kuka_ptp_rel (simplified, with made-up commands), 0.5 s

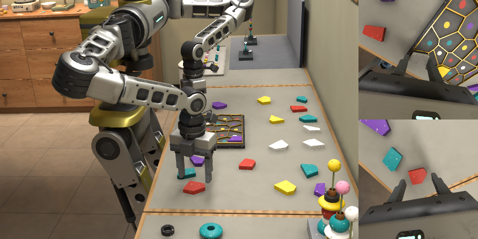R joints 93 91 -122 127 -108 67 -37, 278 -366 44, 0 0 -100, 97 -24 0, 66. L joints 87 18 -119 137 -115 72 -26, 200 61 50, 0 0 -100, 50 -87 0, 47. Torso joints 445. Base. Camera 504 -1385 661, -22 89 -40, 97 22 -7

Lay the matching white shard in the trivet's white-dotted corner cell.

R: PTP_REL {A1 -0.04, A2 0.12, A3 0.00, A4 -0.32, A5 0.25, A6 -0.23, A7 -0.59}
L: PTP_REL {A1 -0.03, A2 -0.08, A3 -0.19, A4 0.17, A5 -0.33, A6 0.02, A7 -0.28}
L: GRIP(37.9)
